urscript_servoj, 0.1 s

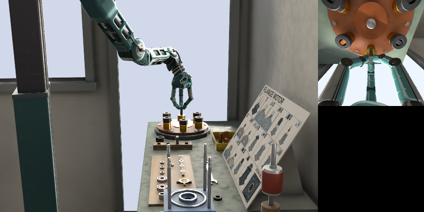R joints -40 37 51 -38 -83 -91, 507 284 100, 1 6 -100, -72 70 3, 6, tips 0 -12 152, 11 6 151, -8 5 150. Torso joints 777. Camera -9 -1375 505, 23 95 -23, 97 -24 -2
servoj([-0.7068, 0.6431, 0.8821, -0.6629, -1.4405, -1.5873])
rq_move(244)
set_thumb([0.000, -0.012, 0.152])
set_index([0.011, 0.006, 0.151])
set_middle([-0.008, 0.005, 0.150])
set_torso([0.777])

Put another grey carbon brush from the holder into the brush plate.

servoj([-0.7068, 0.6507, 0.8291, -0.6676, -1.4037, -1.5577])
rq_move(255)
set_thumb([0.001, -0.004, 0.148])
set_index([0.002, -0.004, 0.145])
set_middle([-0.004, 0.002, 0.147])
